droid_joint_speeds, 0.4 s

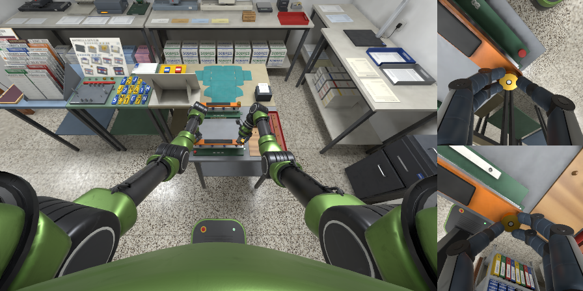R joints -2 35 48 32 -106 55, 622 -149 121, 1 0 -100, 63 -78 1, 13, tips 0 -16 144, 12 18 146, -12 9 144. L joints -11 39 40 -25 -110 -41, 623 158 121, 0 0 -100, -64 77 0, 15, tips 0 17 143, 12 -15 146, -12 -16 145. Torso joints 832. Base. Camera 104 1 961, 50 0 -87, 1 -100 0

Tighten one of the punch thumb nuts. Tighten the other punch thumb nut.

[0.00, -0.01, 0.01, 0.02, 0.01, 0.03, 1.00, 0.000, 0.000, 0.000, 0.000, -0.009, -0.008, 0.000, 0.011, 0.009, 0.00, 0.00, 0.00, 0.00, 0.00, 0.00, 1.00, 0.000, 0.000, 0.000, 0.000, 0.000, 0.000, 0.000, 0.000, 0.000, 0.000, 0.000, 0.000, 0.000]
